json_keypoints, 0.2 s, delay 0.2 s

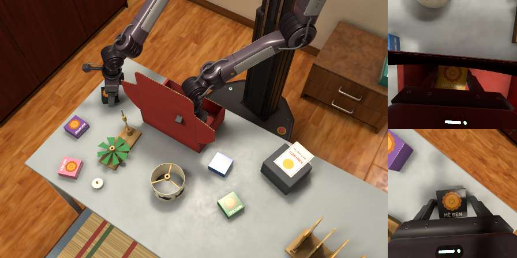R 579 -236 17, 20 -13 -97, -55 -83 0, 88. L 477 96 21, 23 6 -97, 24 -97 0, 64. Base. Camera 897 622 1205, -33 -38 -87, -74 68 -2
{"right": {"points": [555.5, -219.9, 133.6, 608.9, -190.8, 16.9, 549.2, -280.9, 17.2]}, "left": {"points": [449.2, 88.8, 137.3, 487.0, 54.9, 20.8, 466.5, 136.2, 20.6]}, "base": [0.0, 0.0, 0.000]}

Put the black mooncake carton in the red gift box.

{"right": {"points": [555.4, -219.8, 133.7, 600.0, -204.1, 17.0, 558.1, -267.5, 17.2]}, "left": {"points": [449.2, 88.9, 137.8, 488.9, 48.4, 21.4, 465.1, 142.9, 21.2]}, "base": [0.1, 0.0, 0.000]}
